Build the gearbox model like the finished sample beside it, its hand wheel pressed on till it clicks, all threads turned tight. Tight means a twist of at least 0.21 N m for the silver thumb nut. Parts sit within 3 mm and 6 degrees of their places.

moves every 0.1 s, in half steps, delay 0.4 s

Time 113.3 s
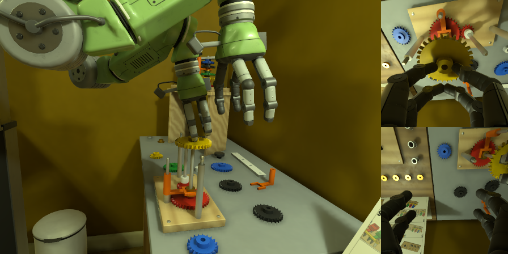C511 R523510352516599504476500597100t518442646i518558646m482558646r482442646e446485334 L507530388526597502492500600020t519518646i518482646m482494642r482506642e425495419

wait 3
L497500501
L497506501
L498508499
L498508499
L497508501
L497510501
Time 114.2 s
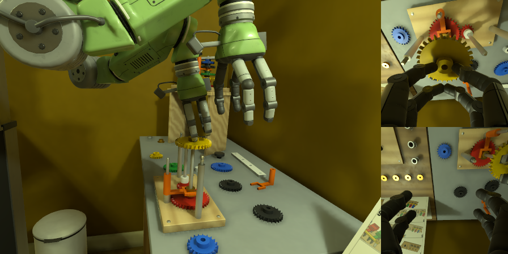C511 R523510352516599504476500597100t518442646i518558646m482558646r482442646e446485334 L507530389526597502492500600020t519518646i518482646m482494642r482506642e425495419

L497510501
L497508501
L497504501
hold
L498500499
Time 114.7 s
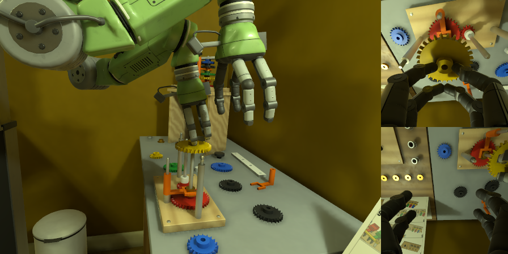C511 R523510352516599504476500597100t518442646i518558646m482558646r482442646e446485334 L507533389526597502492500600020t519518646i518482646m482494642r482506642e424496419

hold
hold
L497518501
L497540501499500497500
L497556501500500496500
